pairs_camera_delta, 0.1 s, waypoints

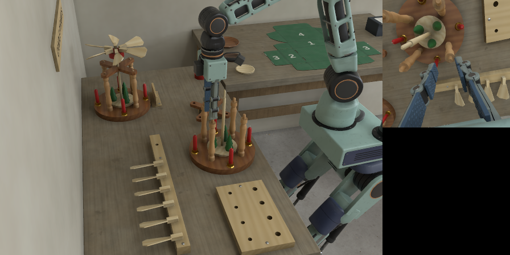R 60 -58 1265, 0 82 57, 28 55 -79, 37. Base. Camera 900, -1 -82 -58

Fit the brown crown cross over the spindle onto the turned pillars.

position x=-27 y=-26 z=+25 rotation rx=+0.2 ry=-0.2 rz=-0.6 grip=+39 | base forward=+0 left=+1 turn_left=+0.0
